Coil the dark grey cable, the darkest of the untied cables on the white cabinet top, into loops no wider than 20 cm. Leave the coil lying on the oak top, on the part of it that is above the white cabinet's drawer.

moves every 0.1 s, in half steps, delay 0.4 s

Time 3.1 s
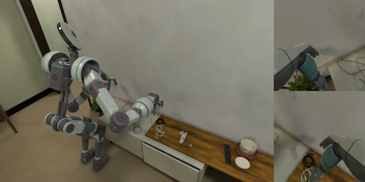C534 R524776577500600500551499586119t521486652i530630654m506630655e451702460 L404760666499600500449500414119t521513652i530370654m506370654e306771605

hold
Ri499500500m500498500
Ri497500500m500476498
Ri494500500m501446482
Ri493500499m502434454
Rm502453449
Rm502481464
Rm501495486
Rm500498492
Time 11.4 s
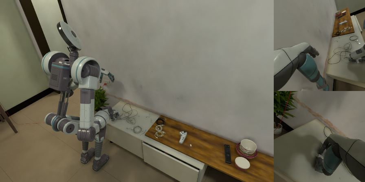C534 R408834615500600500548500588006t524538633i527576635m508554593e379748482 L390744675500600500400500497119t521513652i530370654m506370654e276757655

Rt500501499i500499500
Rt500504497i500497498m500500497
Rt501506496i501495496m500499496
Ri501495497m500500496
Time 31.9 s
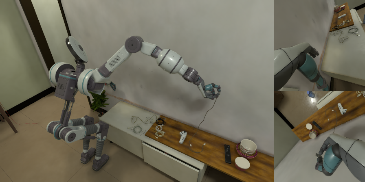C534 R629686500597512481491599514002t524541633i527571635m509555579e488605556 L390774676500600500400500498119t521514652i530370654m506370654e265774673

R468528454529538512500
R466526460529538512500
R460526464530538510500e514520501
R460524468528538509500
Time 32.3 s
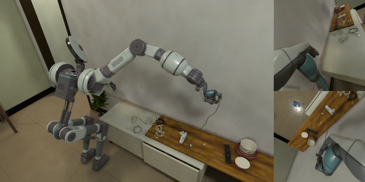C534 R625693487588529463487591540002t524541633i527571635m509555579e494613558 L390774675500600500400500498119t521514652i530370654m506370654e265774673

R461524478526538509500
R463522484524536507500
R471516488518530505500
R478510493512522505500
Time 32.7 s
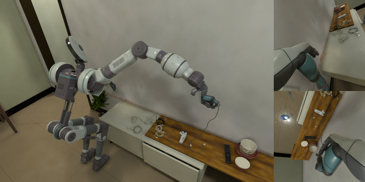C534 R616699478573545448494579561002t524541633i527571635m509555579e497617558 L390774675500600500400500498119t521514652i530370654m506370654e265773673

R490506497
hold
R500500500502500500500
hold
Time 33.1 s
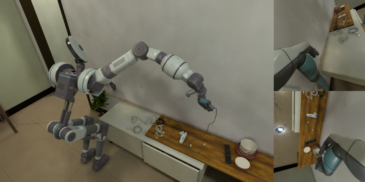C534 R609703475558555440506570571002t524541633i527571635m509555579e498619558 L390774675500600500400500498119t521514652i530370654m506370654e265773673

hold
R500500500
hold
R500502498
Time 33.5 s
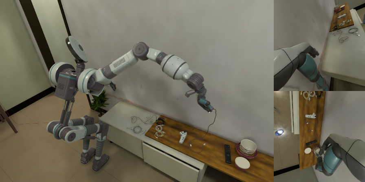C534 R608703475557557441506569572002t524541633i527571635m509555579e498619558 L390774675500600500400500498119t521514652i530370654m506370654e265773673

R502500498
hold
R500500500
hold
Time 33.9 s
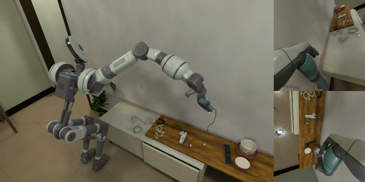C534 R608703475557557441506569572002t524541633i527571635m509555579e498619558 L390774675500600500400500498119t521514652i530370654m506370654e265773673

R500500500
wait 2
Re491484482
Re484472465
Re480470461
R498500500e482474463
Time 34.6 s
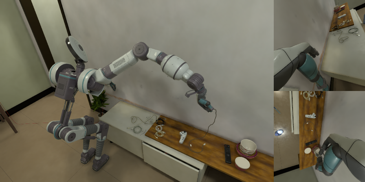C534 R609703475557557441506569572002t524541633i527571635m509555579e498619558 L390774675500600500400500498119t521514652i530370654m506370654e265773673

R500500500e482478463
Re484480463
Re484482463
Re484482463
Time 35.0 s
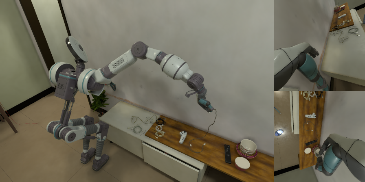C534 R609703475557556441506569572002t524541633i527571635m509555579e495614550 L390774675500600500400500498119t521514652i530370654m506370654e265773673

Re484486463
R500500500e482486465
R492504498502508498500e483486473
R482506497502516494500e483480489
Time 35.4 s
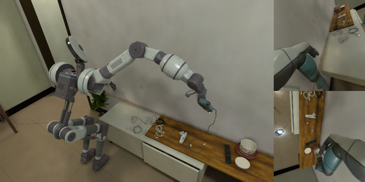C534 R609704475557557441506569572002t524541633i527571635m509555579e491610542 L390774675500600500400500498119t521514652i530370654m506370654e265773673

R470512496505524488500e482476505
R464516498509532484500
R462522498511538483500
R464524500513538483500
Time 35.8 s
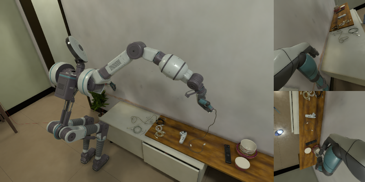C534 R608704475556556439510569572002t524541633i527571635m509555579e488607537 L390774675500600500400500498119t521514652i530370654m506370654e265773673

R464524504515538483500
R464522506517538483500
R464520508517536481500
R466522508519536481500
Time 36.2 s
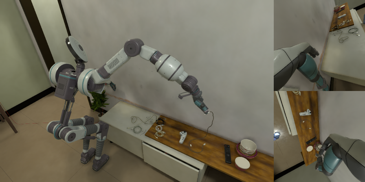C534 R600708474546555430534562571002t524541633i527571635m509555579e484602539 L390774675500600500400500498119t521514652i530370654m506370654e265774673

R466524508521536481500
R465524510521534483500
R465524514521532483500
R467524514521532481500
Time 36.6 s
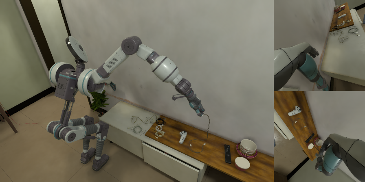C534 R592713475534558426561547564002t524541633i527571635m509555579e479597535 L390775676500600500400500498119t521514652i530370654m506370654e265774673

R467526514521532481500
R469526516523532481500
R469528522523532481500t501507497
R471528527525532481500
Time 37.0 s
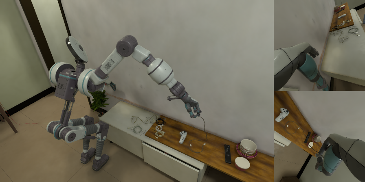C534 R584718478523566429580528552002t524541633i527571635m509555579e470595517 L390775676500600500400500498119t521514652i530370654m506370654e265774673

R473528527525532481500
R477528527525532483500
R478530531527532483500
R482532533527530483500
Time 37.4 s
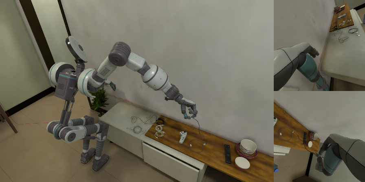C534 R577724482517575436594508534002t525541633i527571635m509555579e461602494 L390774675500600500400500498119t521514652i530370654m506370654e265774673

R488530533527530485500
R492530534529532485500
R496532536529532487500
R500534538529532487500
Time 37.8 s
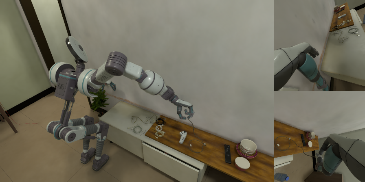C534 R572730489513585449599491511002t525541633i527571635m509555579e458611481 L390774675500600500400500498119t521514652i530370654m506370654e265774673

R506534538528532491500
R510532537528532495500
R514530535528534499500
R516532533528534503500
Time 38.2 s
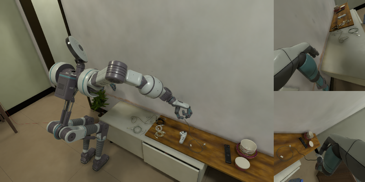C534 R570737497512593465597482485002t525541633i527571635m509555579e460620474 L390774675500600500400500498119t521514652i530370654m506370654e265774673

R519532529526536505500
R521532529526536505500
R523532529526536505500
R525532525526534503500
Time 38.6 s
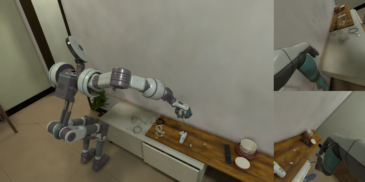C534 R572744505508598483590485458002t525541633i527571635m509555579e466629474 L390774675500600500400500498119t521514652i530370654m506370654e265774673

R527532523526534501500
R527532521526536499500
R527534519526536499500
R527534517528534501500
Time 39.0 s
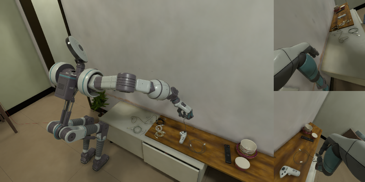C534 R576751512501600501576500434002t525541633i527571635m509555579e473638475 L390774675500600500400500498119t521514652i530370654m506370654e265774673

R527534513528534501500
R527532511528534501500
R530532510528534501500
R530534508528534503500
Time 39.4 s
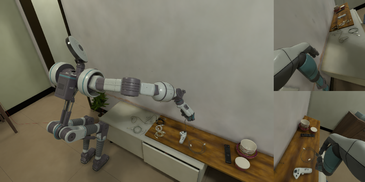C534 R582758518504598520556515419002t525541633i527571635m509555579e479647477 L390774675500600500400500498119t521514652i530370654m506370654e265774673

R532536508528534503500
R532532504526534503500
R528528501520528503500
R520518501514522503500
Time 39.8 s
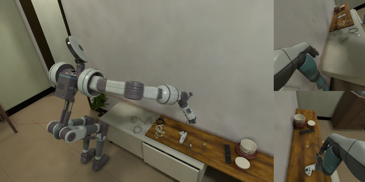C534 R589765521509592539534534412002t525541633i527571635m509555579e483654479 L390774675500600500400500498119t521514652i530370654m506370654e265774673

R510510499
R504504498502504500500
hold
hold
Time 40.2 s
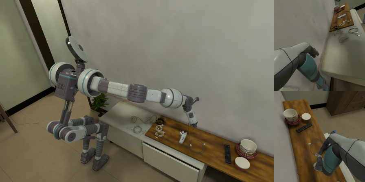C534 R595771523517584551513550414002t525541633i527571635m509555579e487661481 L390774675500600500400500498119t521514652i530370654m506370654e265774673

R504506500502506502500
R510512501508514502500
R518522499512522503500
R524526495514526503500
